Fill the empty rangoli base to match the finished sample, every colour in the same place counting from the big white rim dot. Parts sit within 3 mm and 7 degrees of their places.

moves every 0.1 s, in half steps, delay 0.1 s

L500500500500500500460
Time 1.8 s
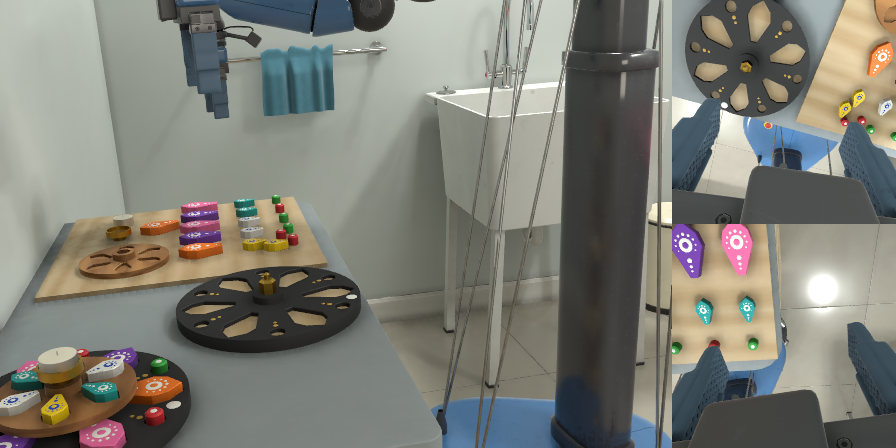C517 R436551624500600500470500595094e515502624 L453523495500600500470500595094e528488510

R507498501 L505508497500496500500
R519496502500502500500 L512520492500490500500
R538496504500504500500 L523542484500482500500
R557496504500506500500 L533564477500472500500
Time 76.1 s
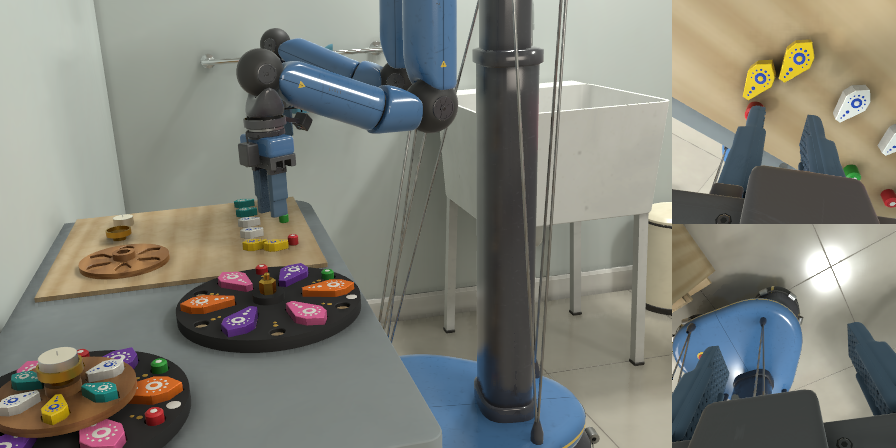C517 R461581709500600500514500599094e534546685 L467583556500600499440501580029e540545579

L505504607
L504512591502498499500
L504524573
L502528555
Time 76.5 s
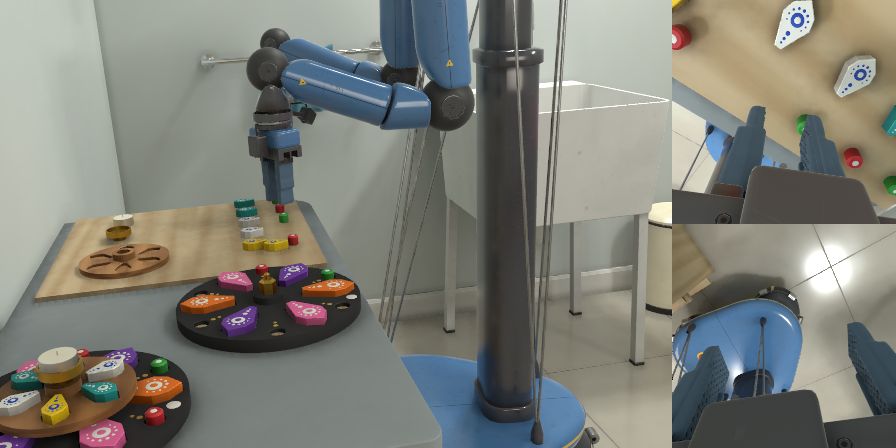C517 R461581709500600500514500599094e534546685 L468585576501600499439501579029e546545578

L500522533
L502514517
hold
hold
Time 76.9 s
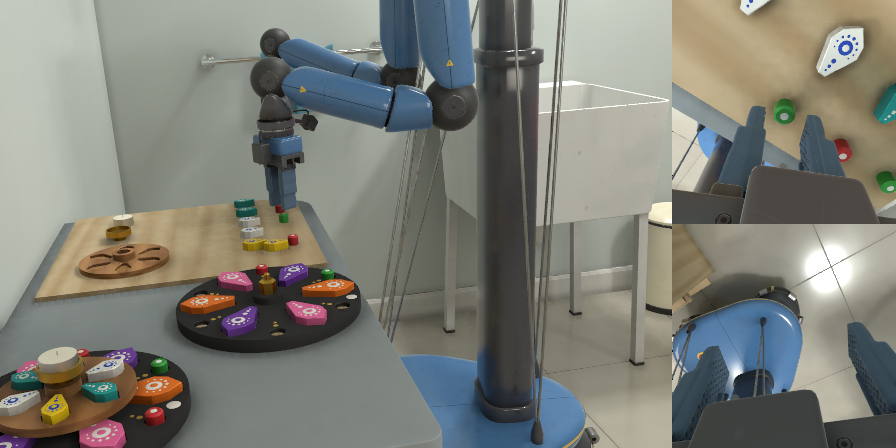C517 R461581709500600500514500599094e534546685 L469589580501600500439500579029e547545577

hold
L498514501
L497528499
L500526500
L500516500
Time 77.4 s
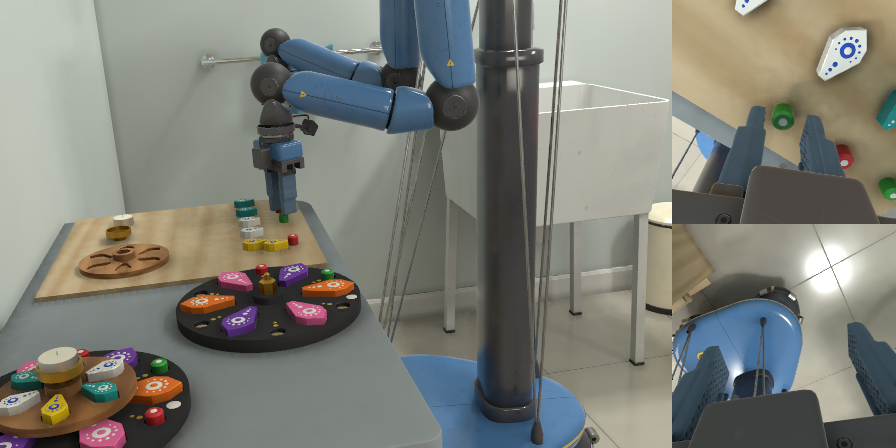C517 R461581709500600500514500599094e534546685 L468593580501600500439500579029e547545577

L500508500
hold
L500500500
hold
L500500500500500500480
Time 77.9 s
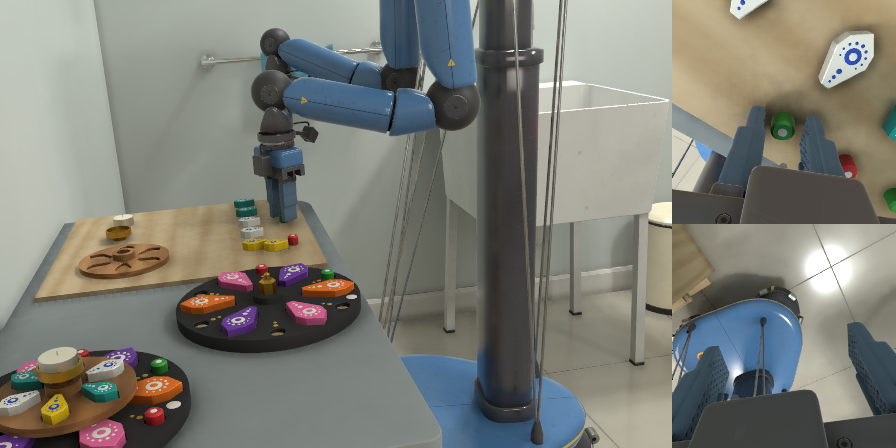C517 R461581709500600500514500599094e534546685 L468594580501600500439500579029e547545577

hold
hold
hold
hold
hold
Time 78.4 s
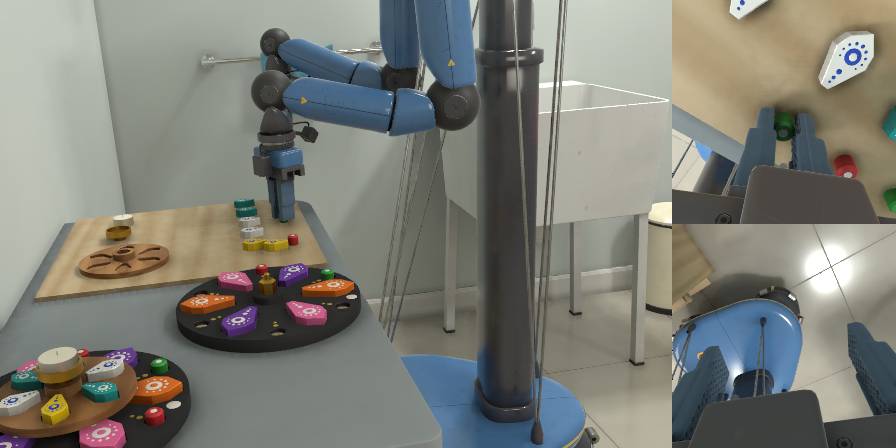C517 R461581709500600500514500599094e534546685 L468594580501600500439500579016e547545577

L500496500
L500480500
L499462498
L495450485500498500500
L491450467
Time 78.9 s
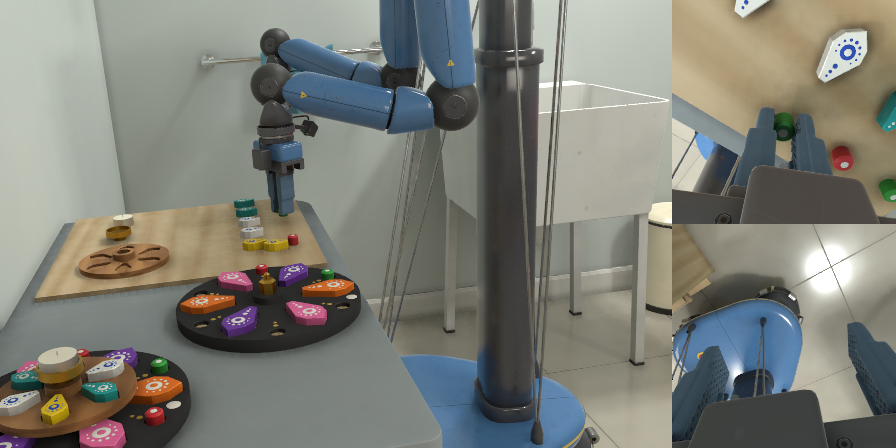C517 R461581709500600500514500599094e534546685 L468589580500600500439500579016e546545577

L485462441500498500500
L477476416498496501500
L471488394498494501500
L468496382497494499500
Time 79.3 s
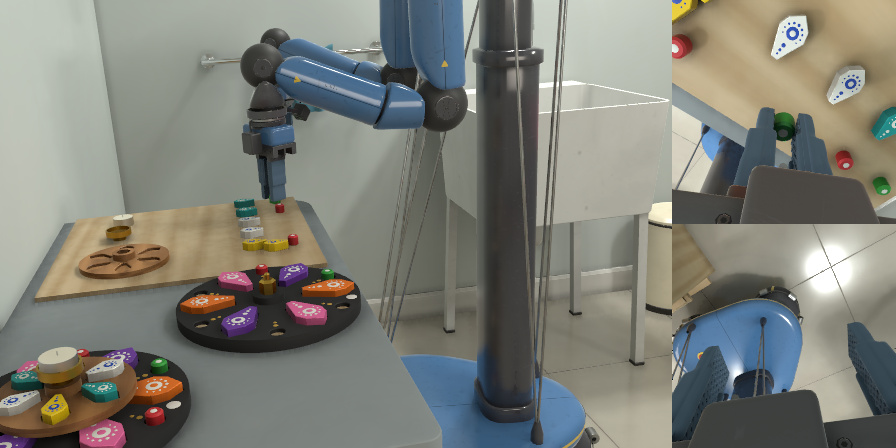C517 R461581709500600500514500599094e534546685 L464581565500600501437499578016e538546578

L467500376497494499500
L467500376
L467500376498496501500
L467500376498494501500
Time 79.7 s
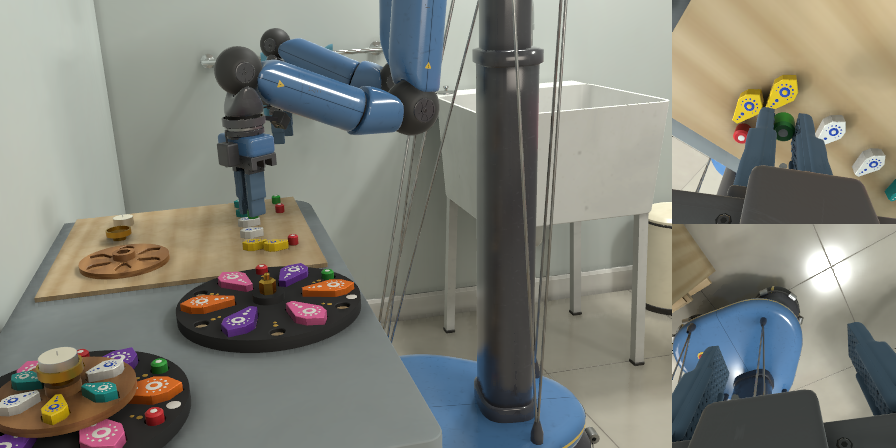C517 R461581709500600500514500599094e534546685 L457581538500600501434500575016e523545571

L467500376498494501500
L468500378497494499500
L468500382497494499500
L471500394498496501500
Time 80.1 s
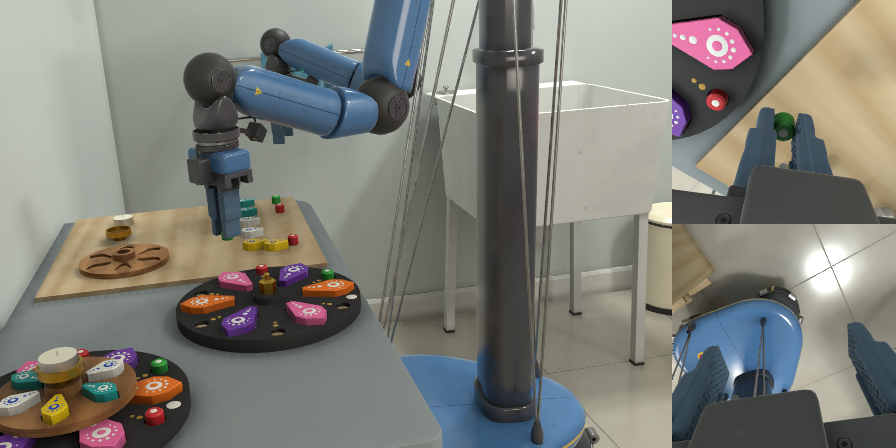C517 R461581709500600500514500599094e534546685 L450581512500600500431500572016e510540557

L476498414498496501500
L481498434
L487500455
L493500472
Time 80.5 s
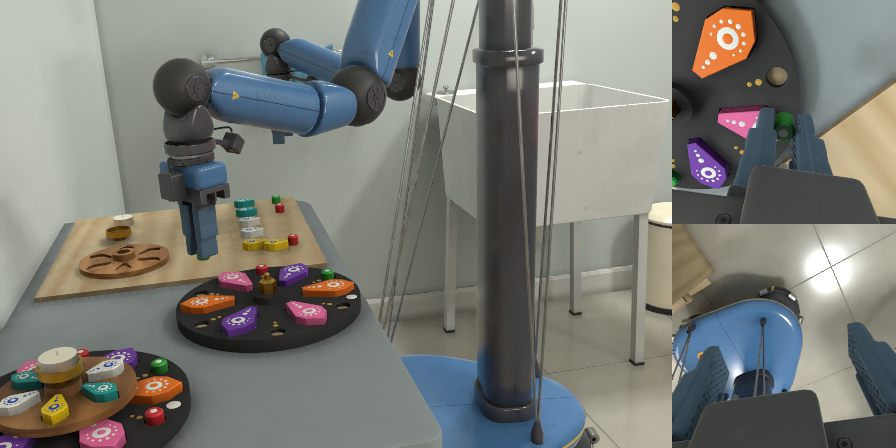C517 R461581709500600500514500599094e534546685 L445581494500600500429500570016e503534547

hold
L499500498500498500500
hold
hold
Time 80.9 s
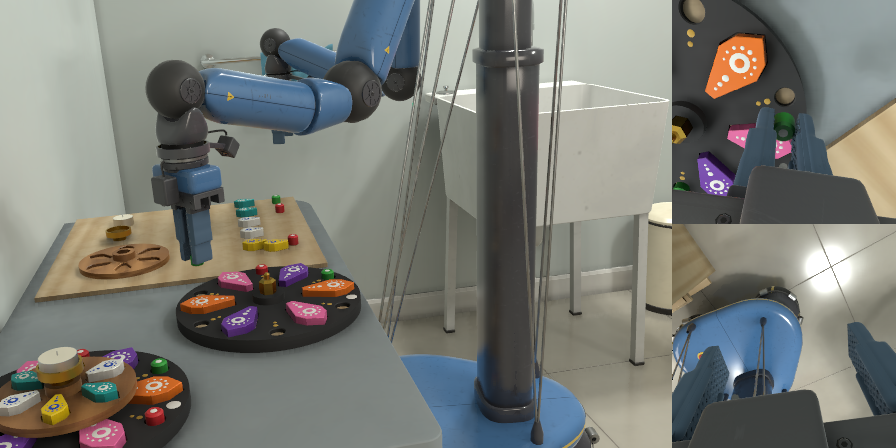C517 R461581709500600500514500599094e534546685 L445581492500600500428500570016e502533546

L498514501
L498530501
L498536501
L500536500
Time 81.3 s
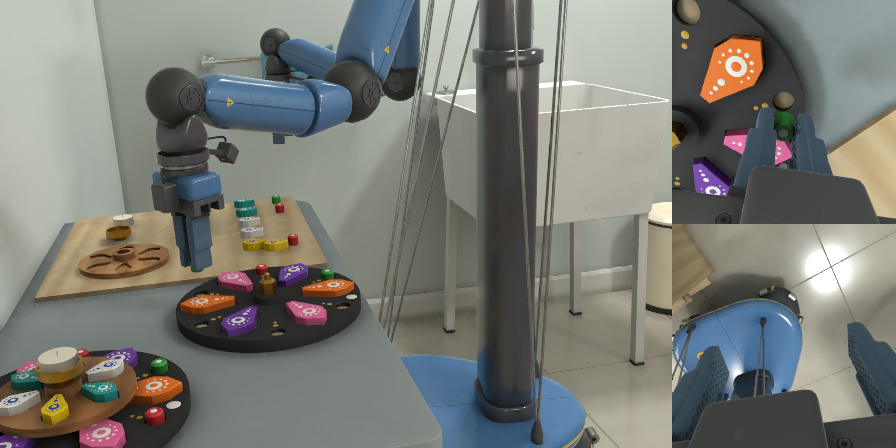C517 R461581709500600500514500599094e534546685 L444586492500600500428500570016e502533547

L500530500
L502522499
L500516500
L501514502
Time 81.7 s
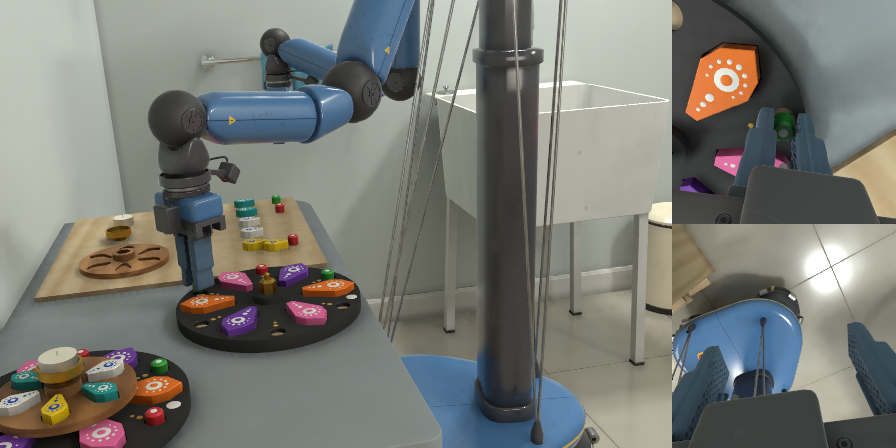C517 R461581709500600500514500599094e534546685 L444592492500600500428500570016e502534547

L501510502
hold
hold
L500498500500500500513
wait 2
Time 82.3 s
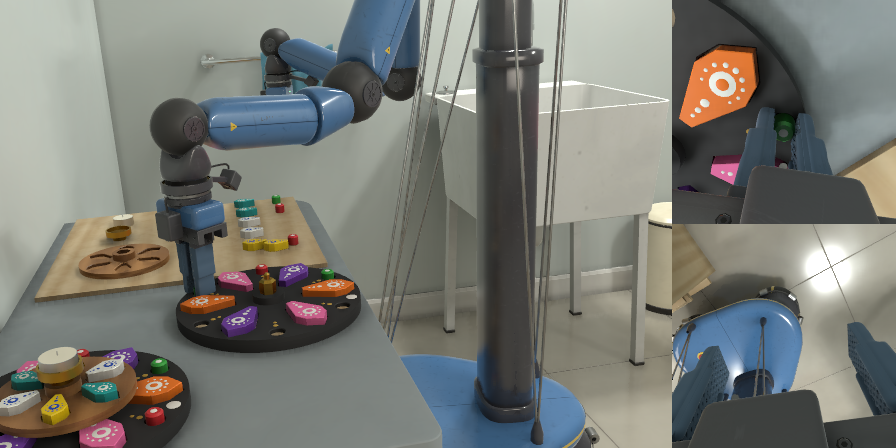C517 R461581709500600500514500599094e534546685 L444593492500600500428500570016e502534547

hold
hold
hold
L500498500
L500482500
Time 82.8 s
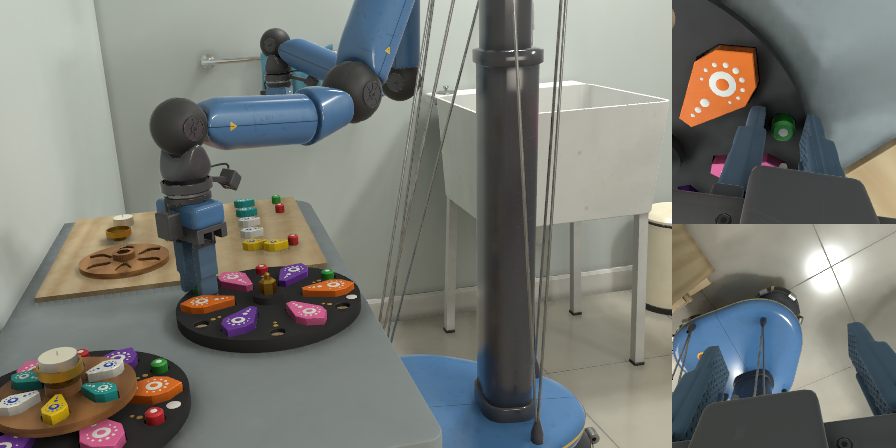C517 R461581709500600500514500599094e534546685 L444593492500600500428500570029e502534547

L501464502
L509454514
L517454532500498500500
L529470555500494500500
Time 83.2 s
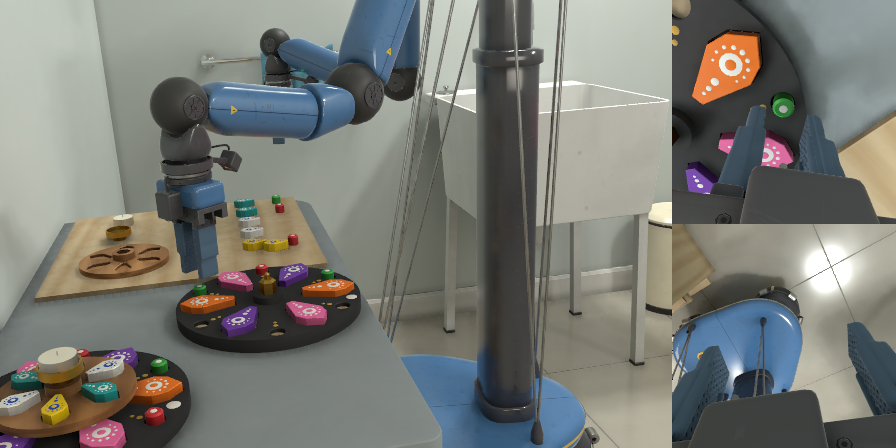C517 R461581709500600500514500599094e534546685 L446584495500600500428500569029e504535549

L541490576500490500500
L552500595502490499500
L557500606502488499500
L562500610502488499500
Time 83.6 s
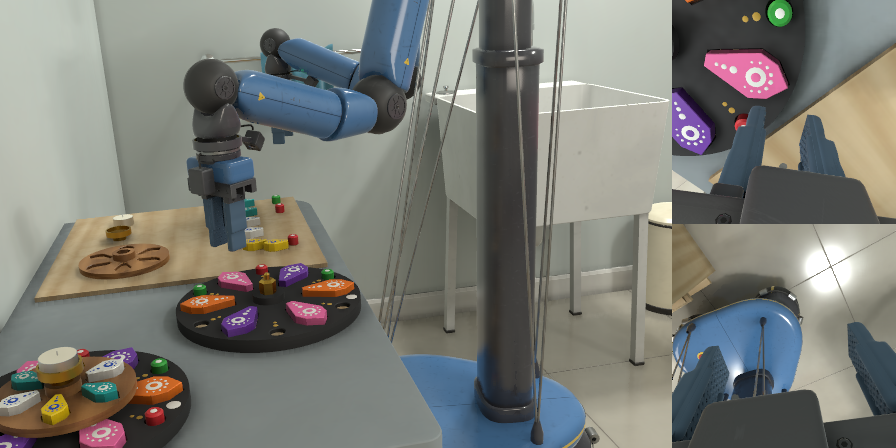C517 R461581709500600500514500599094e534546685 L456583515500600500423500564029e517543563

L562502610500488500500
L557506606500488500500
L550510596502488499500
L542518578502490499500
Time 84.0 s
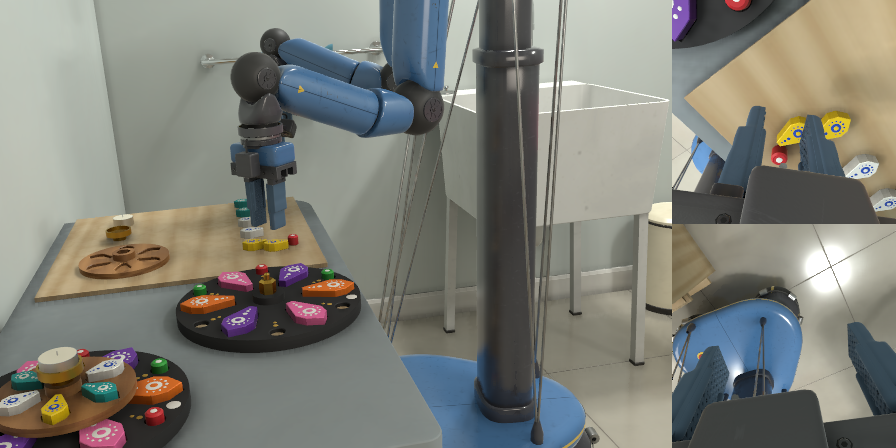C517 R461581709500600500514500599094e534546685 L469583537500600499418500557029e535546577

L534526561502494499500
L524526540502496499500
L513520523
L505510511
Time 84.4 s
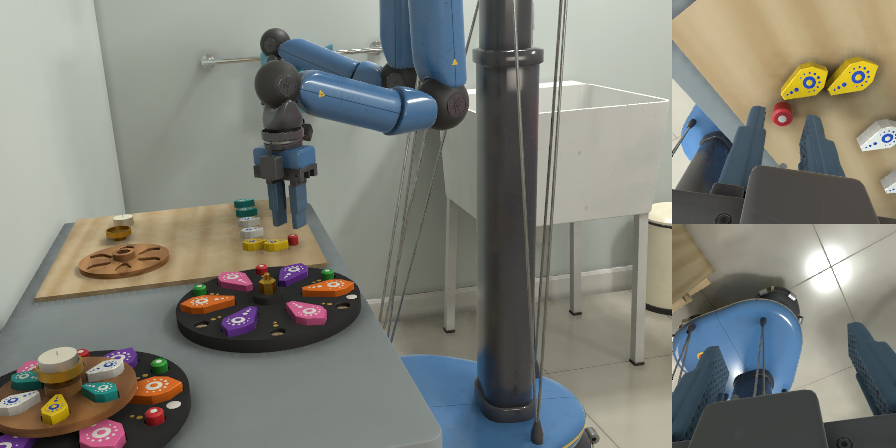C517 R461581709500600500514500599094e534546685 L474588547500600500416500554029e544545582

L502502504
hold
hold
L500514500
L501528497
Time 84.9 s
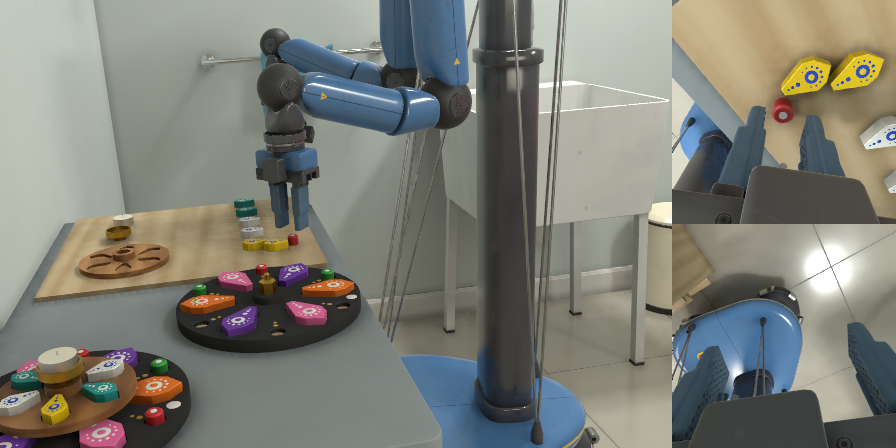C517 R461581709500600500514500599094e534546685 L474590547500600500416500554029e545545582

L501526497
L500518500
L500508500
L500502500
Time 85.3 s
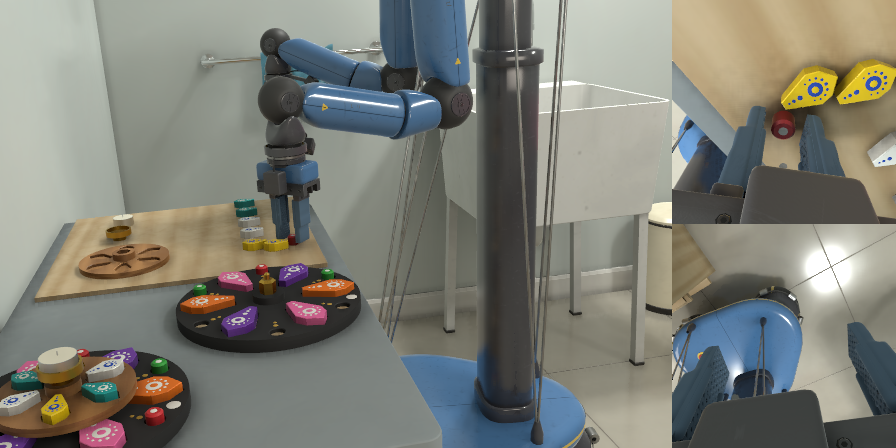C517 R461581709500600500514500599094e534546685 L474594547500600500416500554029e545545583

L500500500
hold
L500500500500500500480
hold
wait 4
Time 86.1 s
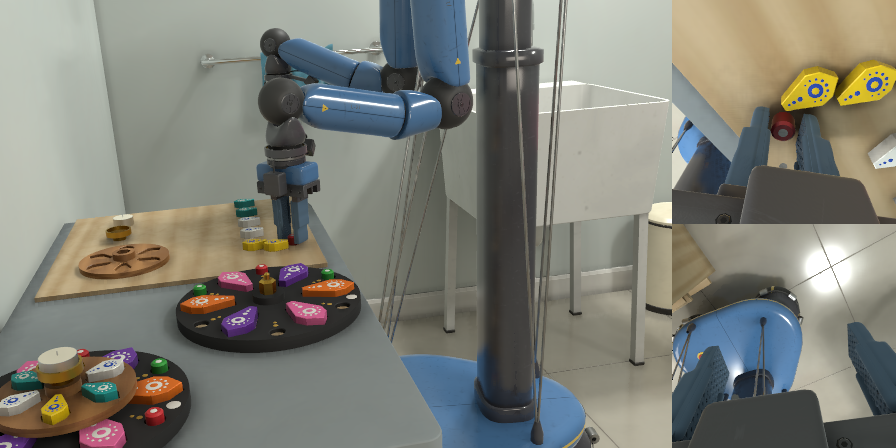C517 R461581709500600500514500599094e534546685 L474594547500600500416500554017e545545583

L500496500
L500480500
L499462498
L495450485
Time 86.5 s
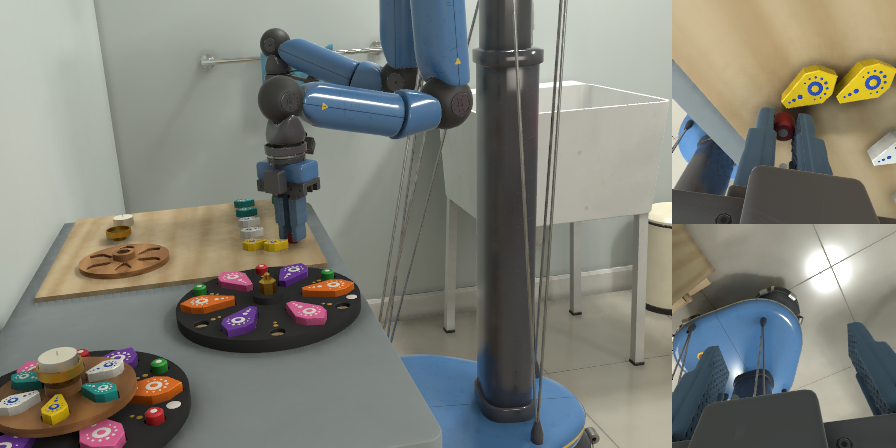C517 R461581709500600500514500599094e534546685 L474591547500600500416500554016e544545582

L492450469
L483460446
L476476423
L471488403
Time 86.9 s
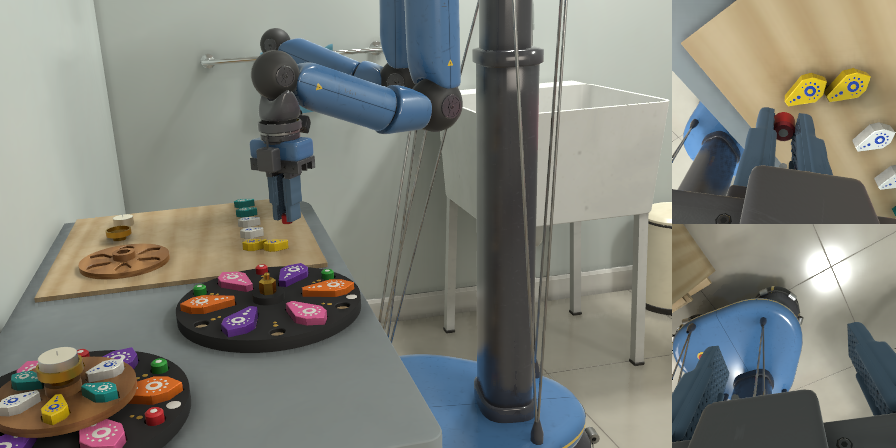C517 R461581709500600500514500599094e534546685 L472582538500600500416500554016e535546577

L466496392500502500500
L466500388
L466500388498502501500
L466498388
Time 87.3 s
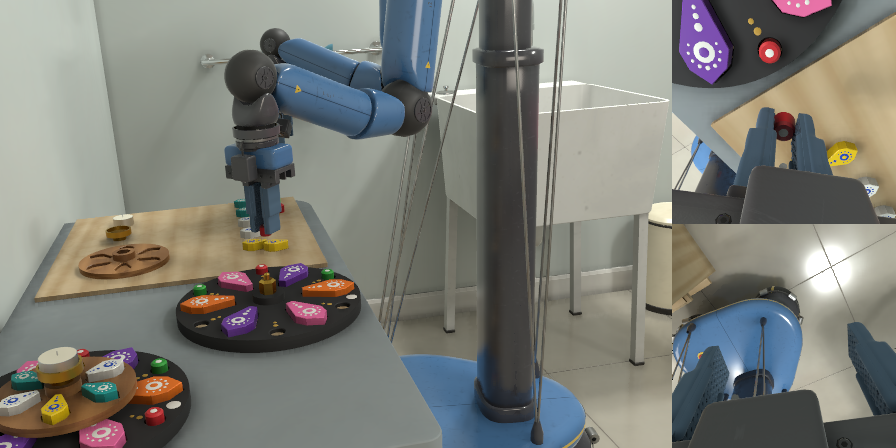C517 R461581709500600500514500599094e534546685 L464581514500600501416500555016e520543563

L466498388
L466500388497502499500
L465500390
L468500396498502501500
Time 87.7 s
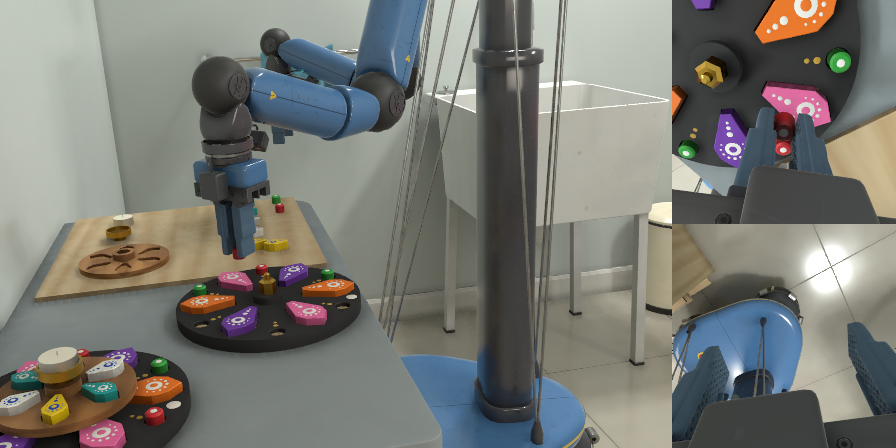C517 R461581709500600500514500599094e534546685 L457581490501600501417500556016e507535546

L469498404
L475498421
L480500441
L487500460
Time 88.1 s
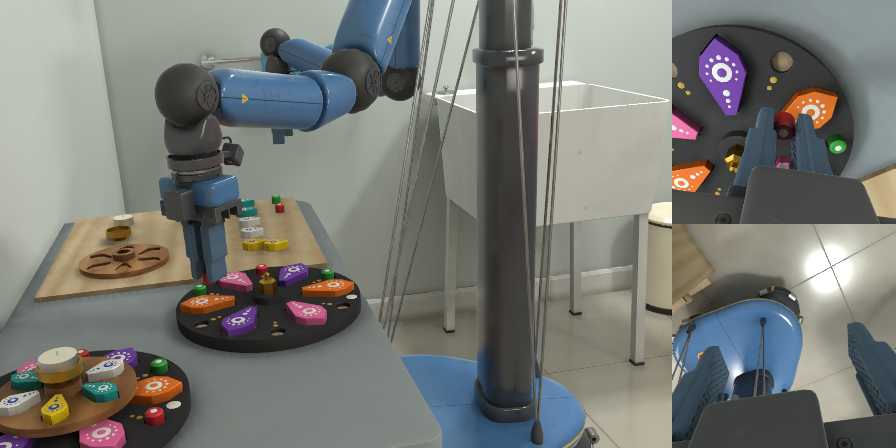C517 R461581709500600500514500599094e534546685 L451581470501600501417500556016e499525532

L491498478
L496500491
hold
hold
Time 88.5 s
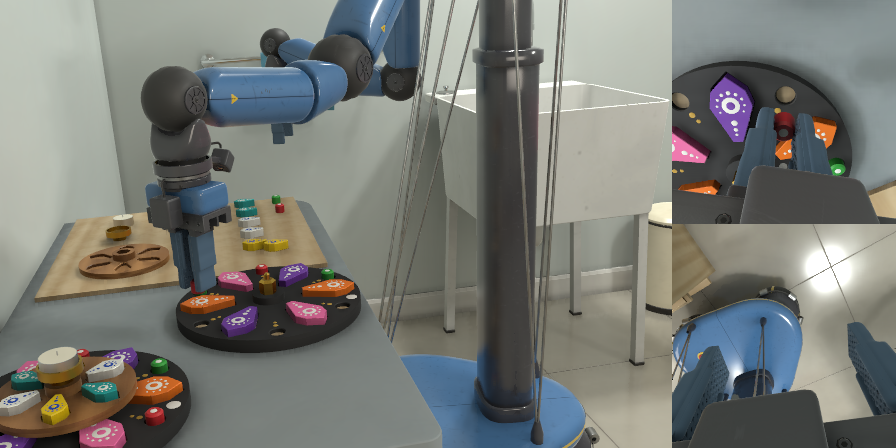C517 R461581709500600500514500599094e534546685 L449581466500600500417500556016e498522529

hold
L498516501
L498532501
L498536501
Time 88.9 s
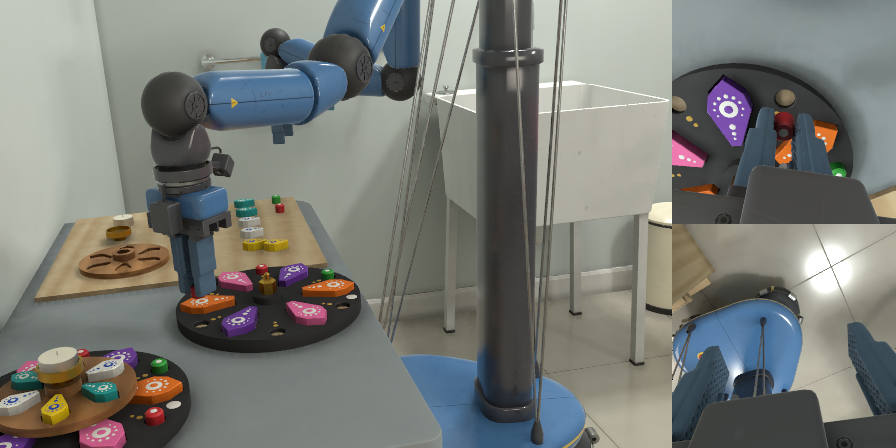C517 R461581709500600500514500599094e534546685 L449585466500600500417500556016e498522529

L500534500
L500528500
L500522500
L500518500
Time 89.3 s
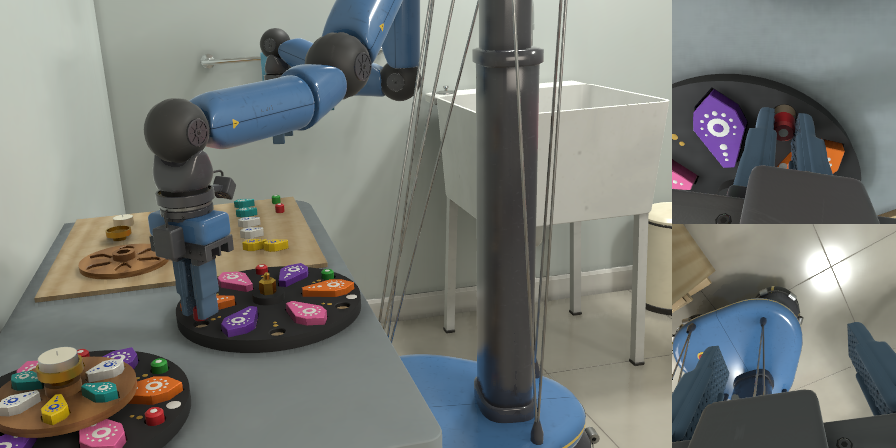C517 R461581709500600500514500599094e534546685 L449591466500600500417500556016e497521529

L500514500
hold
L500502500
hold
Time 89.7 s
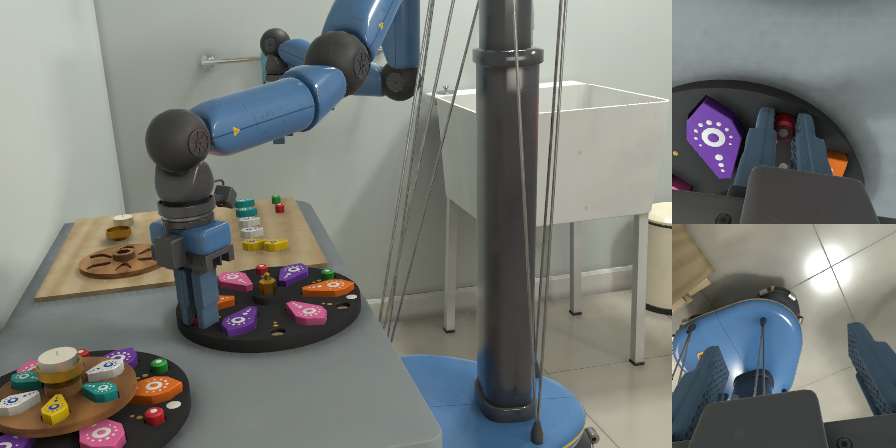C517 R461581709500600500514500599094e534546685 L449593466500600500417500556016e497521528

hold
L500500500500502500514
hold
hold
hold
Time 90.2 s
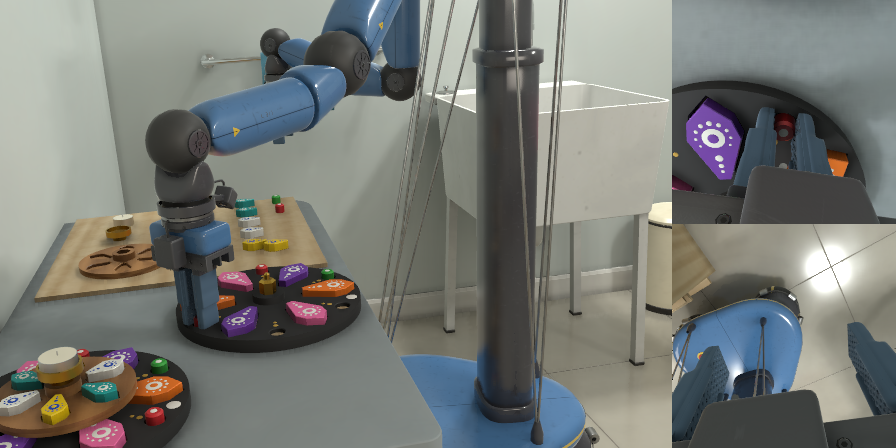C517 R461581709500600500514500599094e534546685 L449593466500600500418500557029e497521528

hold
hold
L502496499
L502482499
L502466504
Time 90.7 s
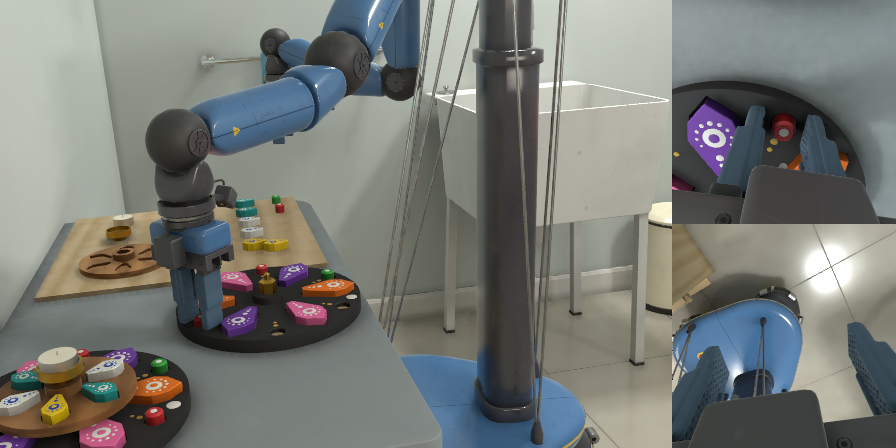C517 R461581709500600500514500599094e534546685 L449592466500600500418500557030e497521528

L501452515
L502450532
L505470557500498500500
L508490581
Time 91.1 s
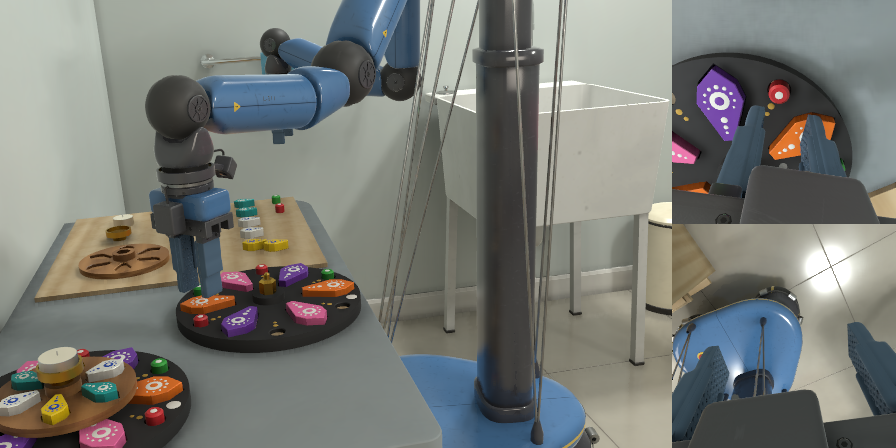C517 R461581709500600500514500599094e534546685 L450583473500600500417500556030e500527535

L508500600
L510502613
L511502619
L511502619
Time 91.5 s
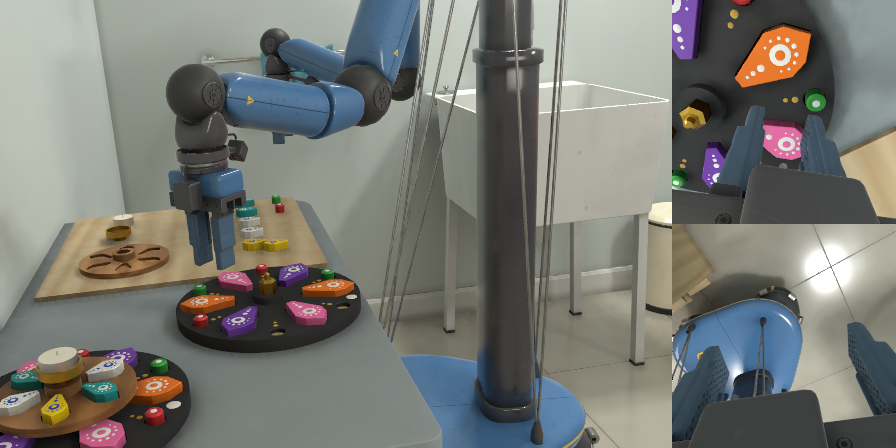C517 R461581709500600500514500599094e534546685 L452583496500600499417500556030e508538552

L511502619502498499500
L511502619
L510502617
L510502617
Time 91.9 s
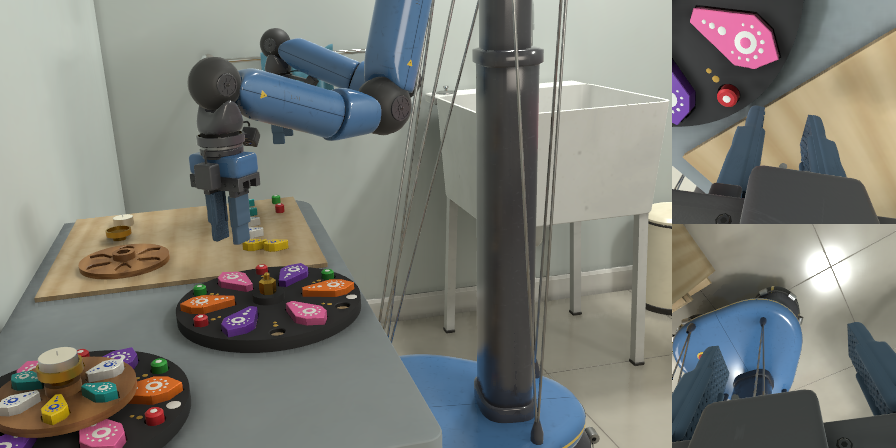C517 R461581709500600500514500599094e534546685 L454583522500600499417500556030e518543566

L510502617
L511502619502498499500
L511500619
L512500616
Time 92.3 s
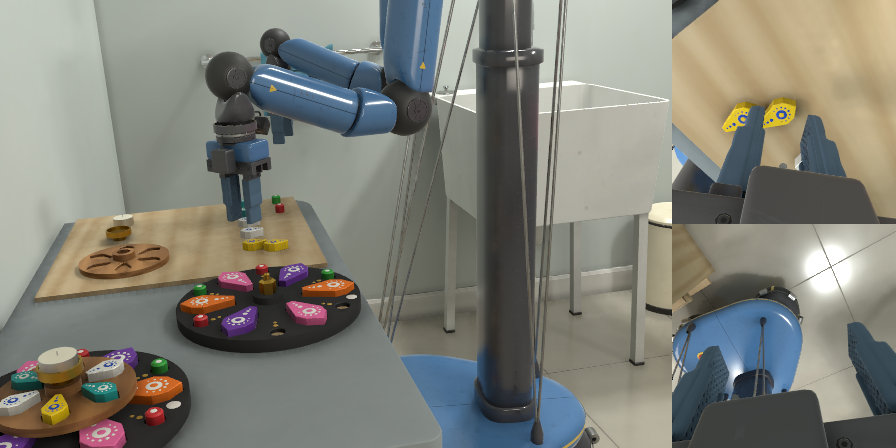C517 R461581709500600500514500599094e534546685 L456583548500600499416501555030e528545575

L512502616
L511502619
L511502619
L510500617503498501500
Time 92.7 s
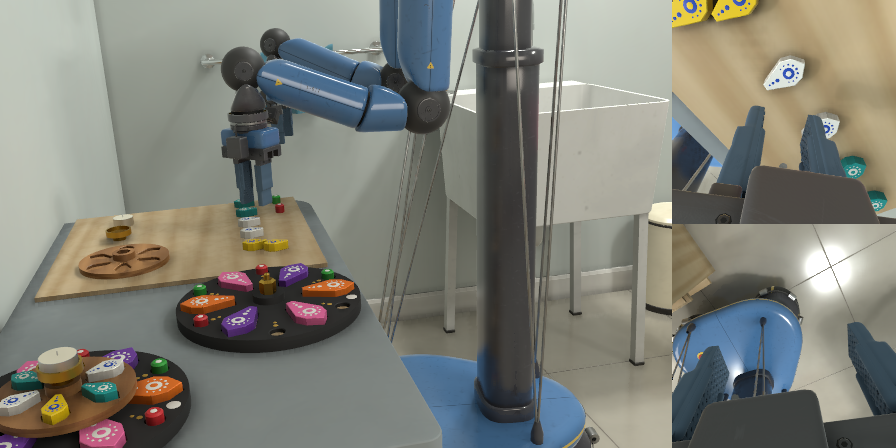C517 R461581709500600500514500599094e534546685 L458583573500600499416501555030e535546578

L510500617
L510502617
L509504611
L509508602502498499500
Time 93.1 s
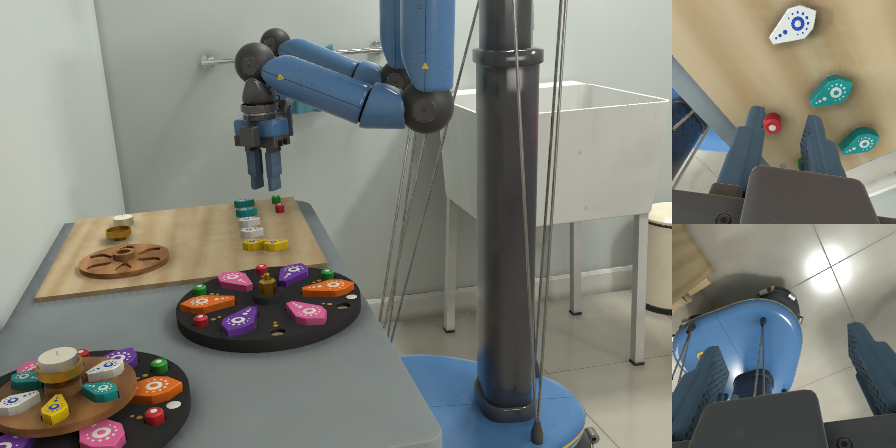C517 R461581709500600500514500599094e534546685 L461583598500600499416500554030e535546578

L508518585
L505528566
L503526543
L501518526
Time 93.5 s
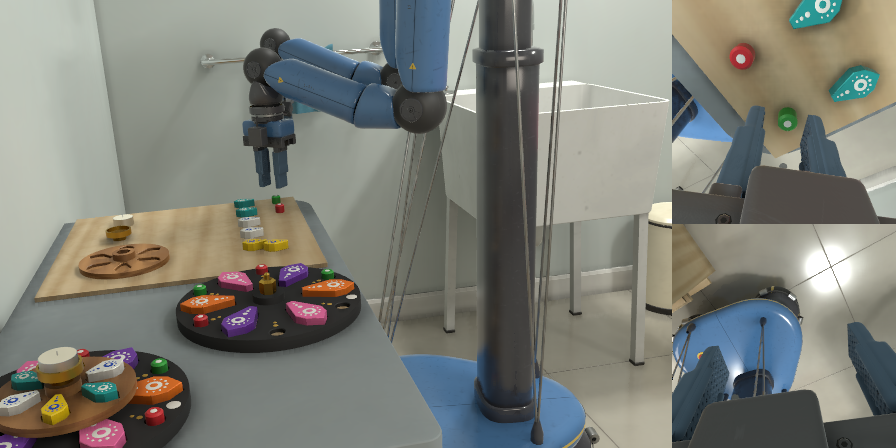C517 R461581709500600500514500599094e534546685 L462588612500600499415500553030e532546579

hold
L500502504
hold
hold
L500514500
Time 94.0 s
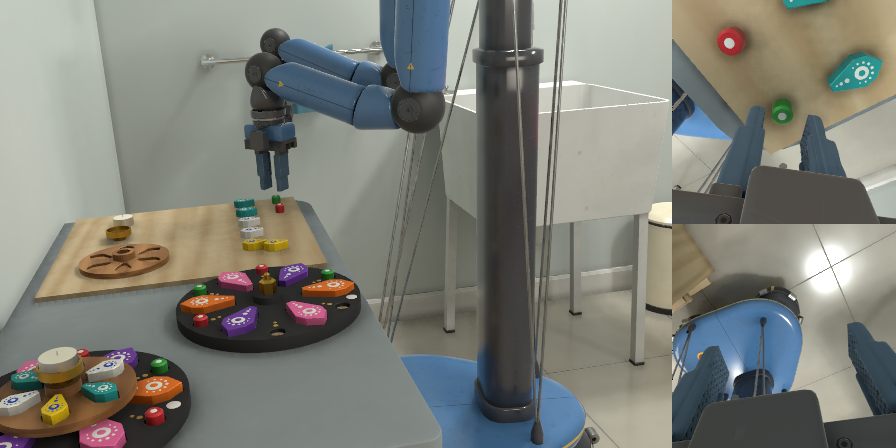C517 R461581709500600500514500599094e534546685 L462589614500600500415500553030e532546579

L502528499
L502528499
L500518500
L500508500
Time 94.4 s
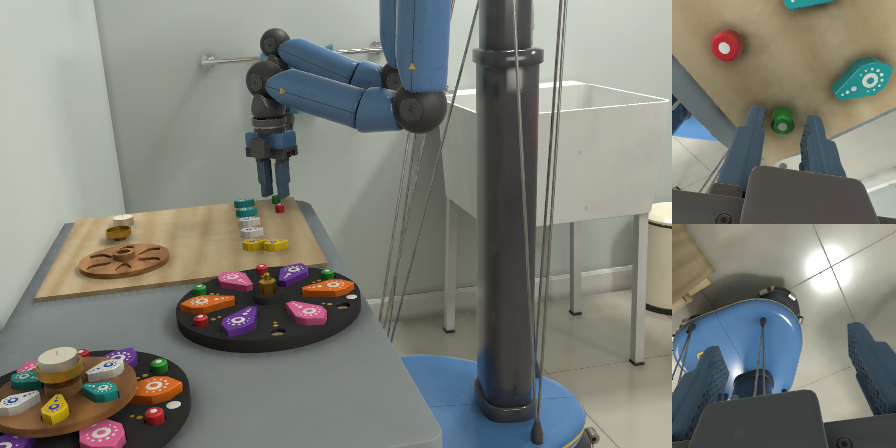C517 R461581709500600500514500599094e534546685 L462594614500600500415500553030e533546579

hold
hold
L500500500500500500479
hold
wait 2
